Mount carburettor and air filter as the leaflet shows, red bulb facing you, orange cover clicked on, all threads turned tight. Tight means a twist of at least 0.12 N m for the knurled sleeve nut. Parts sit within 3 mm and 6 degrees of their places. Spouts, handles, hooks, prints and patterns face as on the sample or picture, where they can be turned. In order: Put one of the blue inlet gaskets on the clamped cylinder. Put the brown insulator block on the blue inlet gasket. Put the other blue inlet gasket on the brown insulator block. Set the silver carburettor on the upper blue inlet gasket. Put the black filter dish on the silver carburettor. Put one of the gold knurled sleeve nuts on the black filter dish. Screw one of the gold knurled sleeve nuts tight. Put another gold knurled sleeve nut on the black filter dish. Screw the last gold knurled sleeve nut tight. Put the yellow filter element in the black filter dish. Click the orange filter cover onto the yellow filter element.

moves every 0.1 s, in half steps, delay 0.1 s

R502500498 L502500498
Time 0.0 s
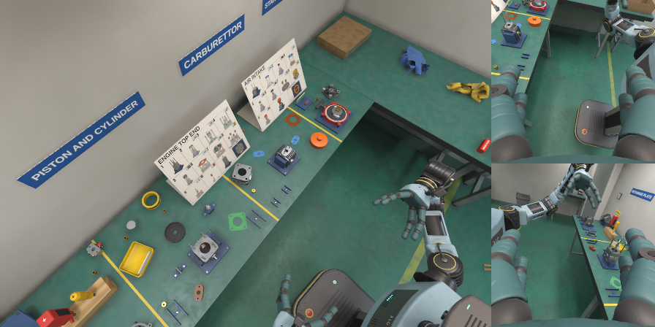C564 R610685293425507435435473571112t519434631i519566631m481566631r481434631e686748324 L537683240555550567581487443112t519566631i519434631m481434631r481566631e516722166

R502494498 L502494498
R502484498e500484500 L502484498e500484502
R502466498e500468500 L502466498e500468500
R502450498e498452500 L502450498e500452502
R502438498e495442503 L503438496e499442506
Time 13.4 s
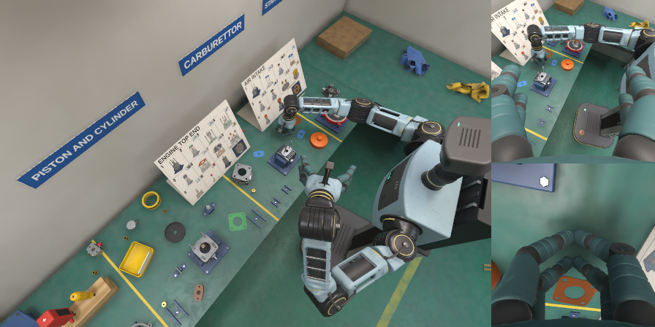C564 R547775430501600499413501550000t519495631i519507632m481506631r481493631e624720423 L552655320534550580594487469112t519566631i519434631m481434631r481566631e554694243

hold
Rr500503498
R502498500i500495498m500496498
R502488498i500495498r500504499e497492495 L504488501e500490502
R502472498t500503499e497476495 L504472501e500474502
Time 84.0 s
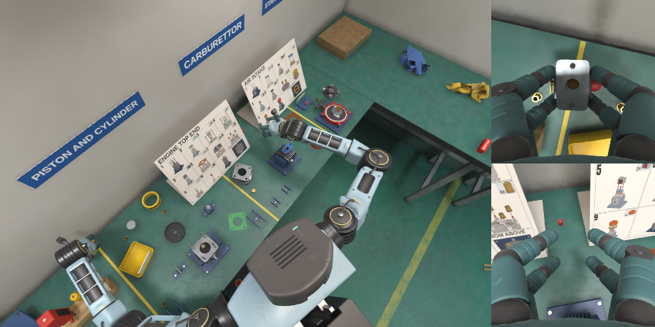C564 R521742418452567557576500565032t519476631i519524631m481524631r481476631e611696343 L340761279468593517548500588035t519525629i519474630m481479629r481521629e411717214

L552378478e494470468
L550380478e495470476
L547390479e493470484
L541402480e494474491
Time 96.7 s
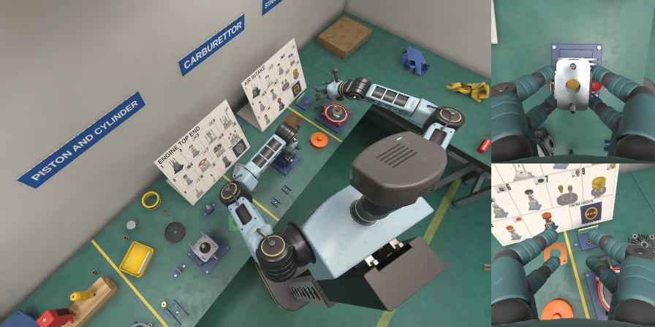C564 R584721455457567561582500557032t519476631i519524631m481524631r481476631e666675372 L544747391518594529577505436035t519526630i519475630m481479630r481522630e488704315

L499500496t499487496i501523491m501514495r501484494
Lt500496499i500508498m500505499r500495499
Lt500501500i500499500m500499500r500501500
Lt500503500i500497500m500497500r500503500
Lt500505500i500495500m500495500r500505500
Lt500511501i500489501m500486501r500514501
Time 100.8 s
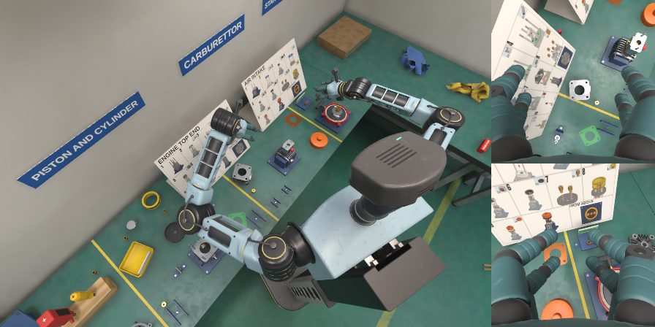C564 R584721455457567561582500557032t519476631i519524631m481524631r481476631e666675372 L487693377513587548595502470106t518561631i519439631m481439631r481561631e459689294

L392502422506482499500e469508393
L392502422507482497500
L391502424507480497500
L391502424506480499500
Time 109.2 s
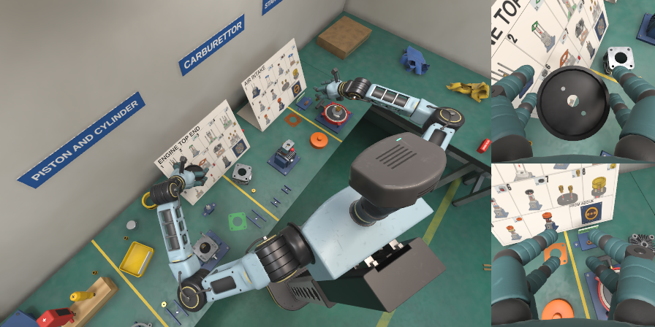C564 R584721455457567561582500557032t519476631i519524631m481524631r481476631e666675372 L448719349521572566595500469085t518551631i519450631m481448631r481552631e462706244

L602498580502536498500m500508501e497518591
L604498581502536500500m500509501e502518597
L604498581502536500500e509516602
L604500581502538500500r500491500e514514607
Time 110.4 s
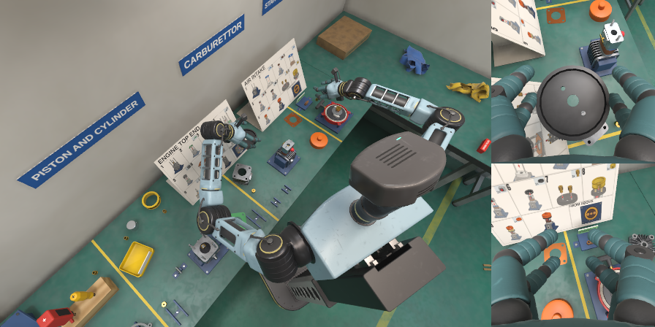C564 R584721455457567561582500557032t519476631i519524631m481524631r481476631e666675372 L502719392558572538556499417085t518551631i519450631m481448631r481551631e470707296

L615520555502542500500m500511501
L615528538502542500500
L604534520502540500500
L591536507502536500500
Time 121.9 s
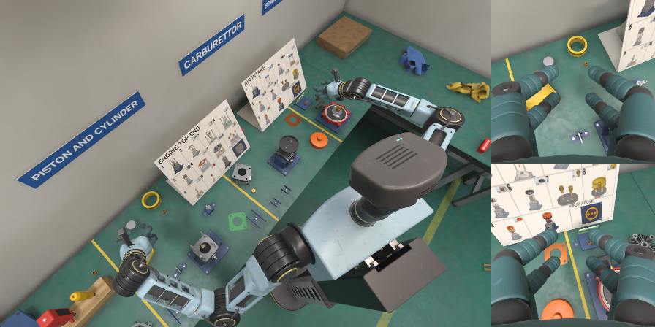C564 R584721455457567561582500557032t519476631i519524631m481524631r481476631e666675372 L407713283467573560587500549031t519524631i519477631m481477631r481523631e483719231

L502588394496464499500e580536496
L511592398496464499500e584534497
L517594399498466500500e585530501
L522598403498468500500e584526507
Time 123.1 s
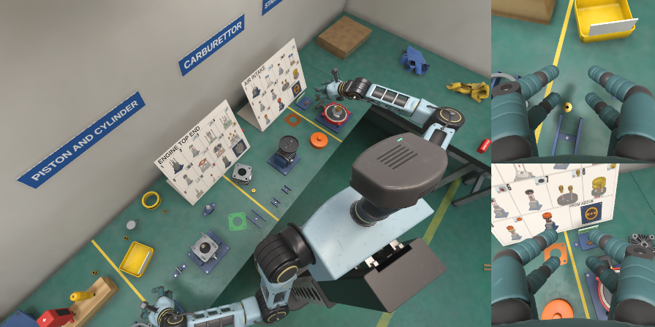C564 R584721455457567561582500557032t519476631i519524631m481524631r481476631e666675372 L414759234440574532547500588031t519524631i519477631m481477631r481523631e520732235

L506518483
hold
hold
hold
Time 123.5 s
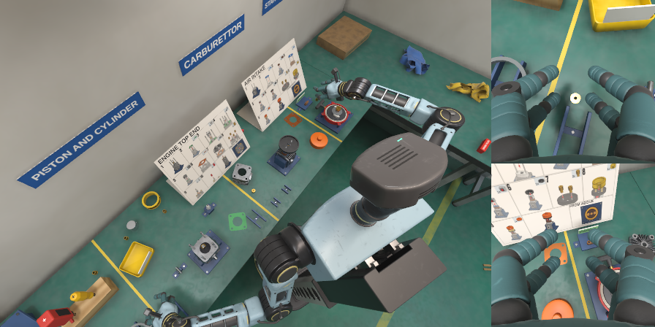C564 R584721455457567561582500557032t519476631i519524631m481524631r481476631e666675372 L415763230439574529542500591031t519524631i519477631m481477631r481523631e521732235

hold
hold
hold
L502500500
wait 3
L500520502
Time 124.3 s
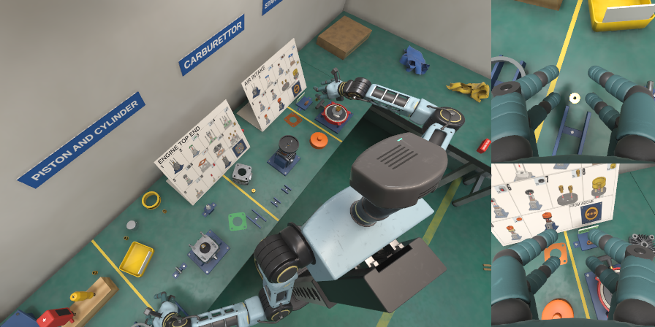C564 R584721455457567561582500557032t519476631i519524631m481524631r481476631e666675372 L415763230439574528542500591031t519524631i519477631m481477631r481523631e522732235

L497540505
L499552506
L499550504e497506516
L500544500e497506516
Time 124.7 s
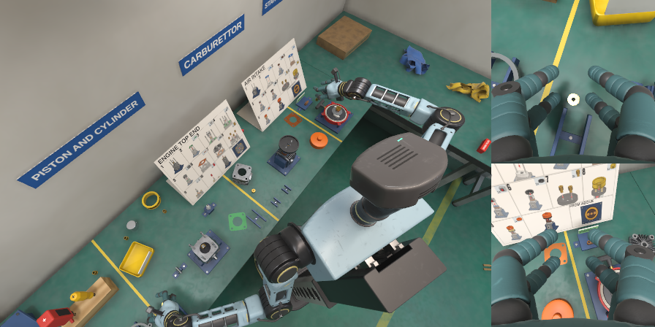C564 R584721455457567561582500557032t519476631i519524631m481524631r481476631e666675372 L415770231439574529542500591031t519524631i519477631m481477631r481523631e522732237

L500536498
L500524498
hold
hold
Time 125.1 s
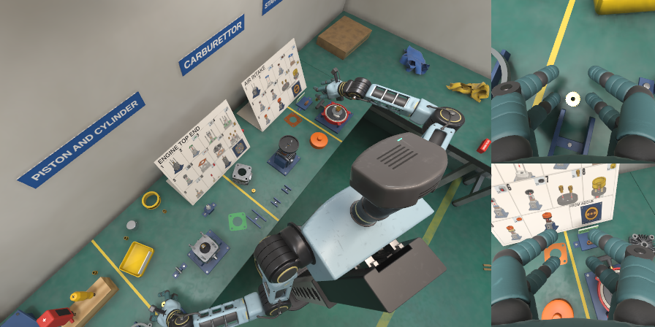C564 R584721455457567561582500557032t519476631i519524631m481524631r481476631e666675372 L415775231439574529542500591031t519524631i519477631m481477631r481523631e521733239

Lt500495500i500505500m500505500r500495500
Lt500490500
Li500505500m500505500r500495500
Lt500496500i500505500m500505500r500495500
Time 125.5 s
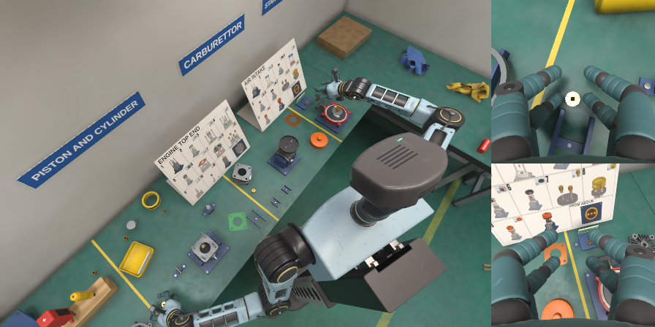C564 R584721455457567561582500557032t519476631i519524631m481524631r481476631e666675372 L415776231439574528542500591021t519517631i519480631m481480631r481520631e521733239

Lt500498500i500505500m500505500r500495500
Li500503499m500503499r500497499
Lt500495498i500507497m500507497r500493497
Lt500492497i500511495m500512495r500488495
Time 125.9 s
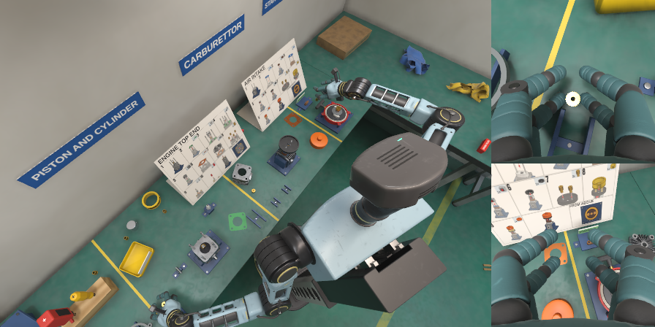C564 R584721455457567561582500557032t519476631i519524631m481524631r481476631e666675372 L415776231439574528542500591012t518514631i519485631m481484631r481515631e521733239

Lt500493497i500511496
Li500507498m500511496r500489496
Li500503499
Lt500501501i500498501m500507498r500494498
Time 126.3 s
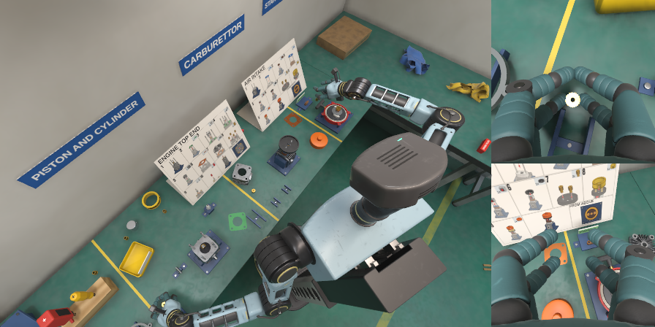C564 R584721455457567561582500557032t519476631i519524631m481524631r481476631e666675372 L415776231439574528542500591000t519507628i519494627m481486630r481514630e521733239

Lt500504502i500494502m500502499r500498499
hold
L500496498t500505502i500494503m500501501r500500501
L500476500m500502501r500499501
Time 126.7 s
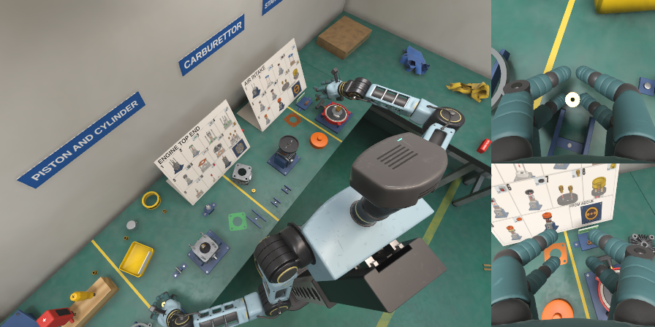C564 R584721455457567561582500557032t519476631i519524631m481524631r481476631e666675372 L415776231439574528542500591004t519510630i519490629m481485630r481514630e521733239

L500452502t500502501
L491430512500502500500m500503500
L482418527500506500500r500497500e480496490
L471406543500510500500m500503499e464496488
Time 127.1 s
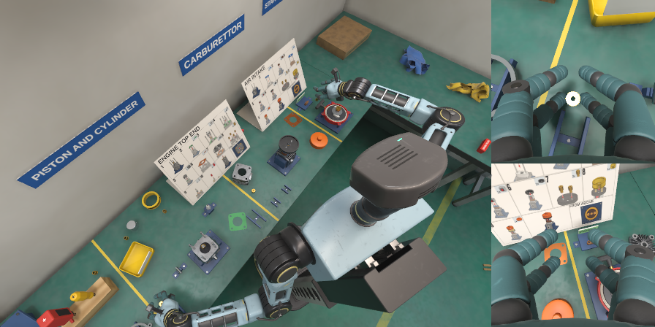C564 R584721455457567561582500557032t519476631i519524631m481524631r481476631e666675372 L414767233439574529543500590011t518514631i519486631m481485632r481515632e521733237

L464398556500512500500m500503499e450496487
L461394561500514500500m500504499r500497499e438492483
L458392563500514500500r500496499e430488483
L458390563502514500500e422482484
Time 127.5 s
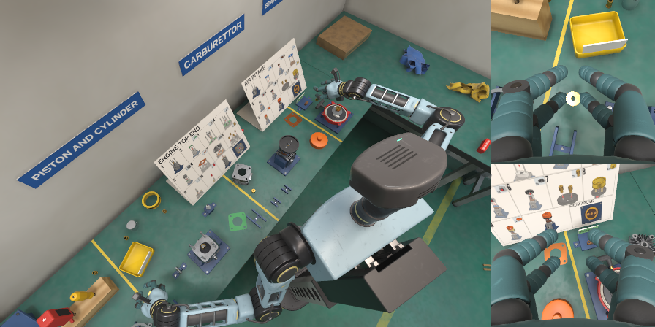C564 R584721455457567561582500557032t519476631i519524631m481524631r481476631e666675372 L408749243441574532549501587011t518514631i519486631m481485632r481515632e514732235

L460390563502514500500m500504498e417476487
L462390564502514500500r500496498e412472490
L464390564500514500500e409466493
L469392569500514500500r500495498e411462498
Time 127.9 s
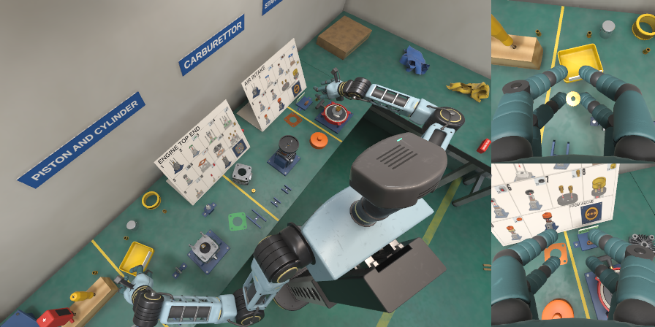C564 R584721455457567561582500557032t519476631i519524631m481524631r481476631e666675372 L401733253444574537555500583011t518514631i519486631m481486632r481515632e499728232

L476394577500516500500m500505498e414458502
L489400583502516500500
L498404589502518500500
L513414597502518500500r500495498
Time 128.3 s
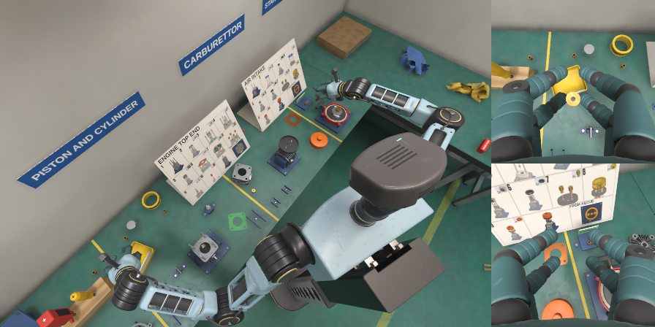C564 R584721455457567561582500557032t519476631i519524631m481524631r481476631e666675372 L397712269448575542564500577011t518514631i519486631m481486631r481514631e484721233

L526422601502518500500m500505498
L540434604502518500500
L551446607502518500500m500506498r500495498e463476521
L563460607502518500500e471484523
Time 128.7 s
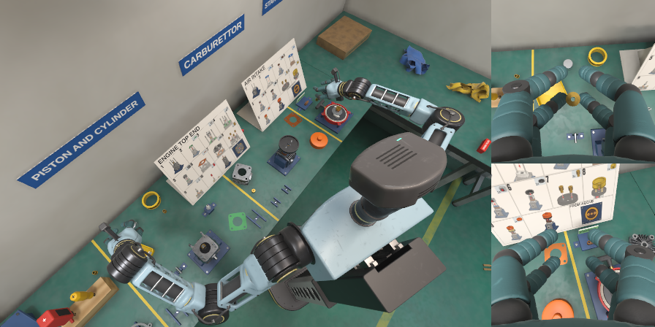C564 R584721455457567561582500557032t519476631i519524631m481524631r481476631e666675372 L401699287453575547571500570011t518514631i519486631m481486631r481514631e473714234

L572470605502518500500r500494498e475488521
L581480603502518500500e480490518
L585490602502518500500e482490517
L587496600502516500500m500507498e484492519
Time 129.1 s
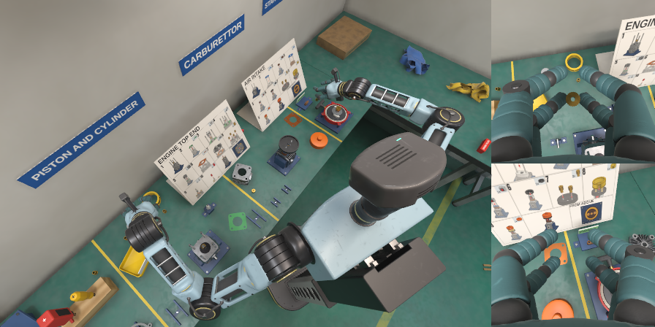C564 R584721455457567561582500557032t519476631i519524631m481524631r481476631e666675372 L414694306458575552578501562011t518514631i519486631m481486631r481514631e468711238

L590498598502516500500
L592498599502516498500
L592500599502516498500
L592500599502516498500r500493498e466468536
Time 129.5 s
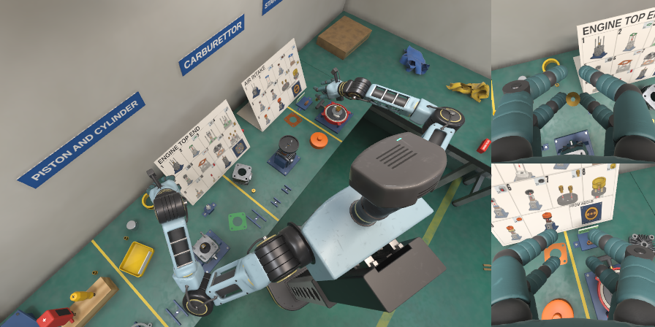C564 R584721455457567561582500557032t519476631i519524631m481524631r481476631e666675372 L429693324462574555583501555011t518514631i519486631m481486631r481514631e465708241

L592500599502516498500e464468546
L592498599502516498500e465470560
L592498599502516498500e472480578
L592498599504516499500e482494594
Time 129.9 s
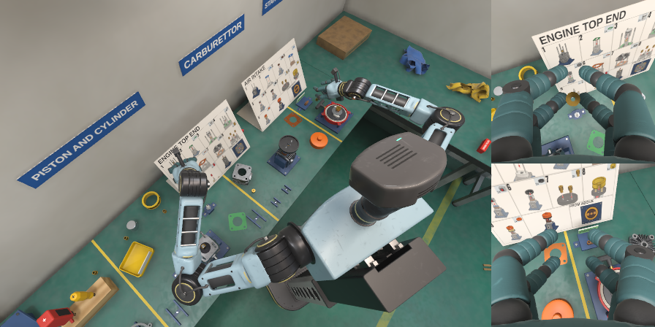C564 R584721455457567561582500557032t519476631i519524631m481524631r481476631e666675372 L445694341467575558587501548011t518514631i519486631m481486631r481514631e458701249

L592498599504518499500m500508497e496506609
L592498599502518498500e506510616
L593496601502518500500e514506617
L595496602502516500500e512488609
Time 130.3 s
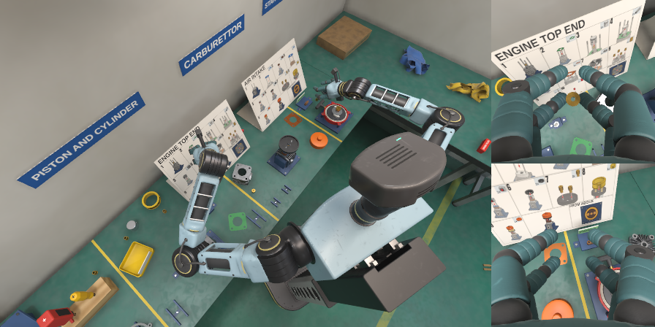C564 R584721455457567561582500557032t519476631i519524631m481524631r481476631e666675372 L459694356472575560591501542011t518514631i519486631m481486631r481514631e456701266

L596496600502516500500r500492497
L596500596502518498500
L599502592504518499500m500508497e530486592
L604510587504520499500e530482582
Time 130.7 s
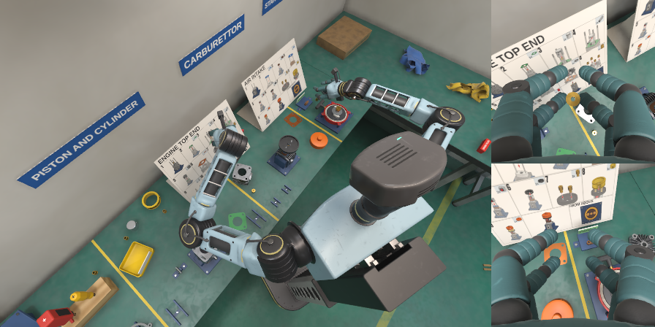C564 R584721455457567561582500557032t519476631i519524631m481524631r481476631e666675372 L477694376478575562595501532011t518514631i519486631m481486631r481514631e459699285

L608516580502520498500e535488575
L612526568502524498500e545500569
L617532557502524498500m500509497
L620542541502526500500
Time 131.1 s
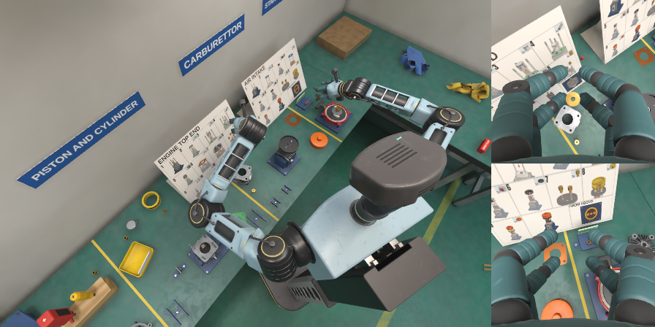C564 R584721455457567561582500557032t519476631i519524631m481524631r481476631e666675372 L495698390486575565598501521011t518514631i519486631m481486631r481514631e465697299

L621550527502526498500r500492497
L620558511502528498500
L619564496502528498500
L614568483502528498500e536542503
